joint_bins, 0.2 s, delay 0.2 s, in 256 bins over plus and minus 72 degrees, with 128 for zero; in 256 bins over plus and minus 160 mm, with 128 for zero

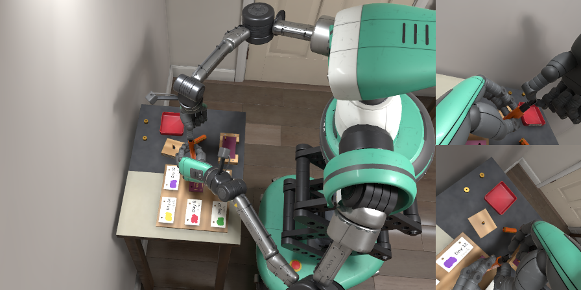R joints 90 24 -79 92 77 -105 143, 502 -25 850, -16 46 -87, 15 -86 -49, 11, tips 18 29 107, 18 65 108, 6 44 74, -10 40 66, -22 39 59. L joints 28 44 -45 121 18 -31 99, 498 1 820, 15 -87 -46, -98 -17 0, 10, tips 17 -32 126, 24 -58 126, 5 -56 125, -10 -43 57, -21 -39 54. Torso joints 182. Base. Camera 381 687 1988, 3 -52 -85, -99 -11 4

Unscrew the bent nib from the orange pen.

132 125 124 121 137 127 134 16 128 132 128 130 124 128 128 128 128 128 128 128 128 128 128 128 128 128 128 128 128 128 0 128 128 128 128 128 128 128 128 128 128 128 128 128 128 128 128 128 128 128
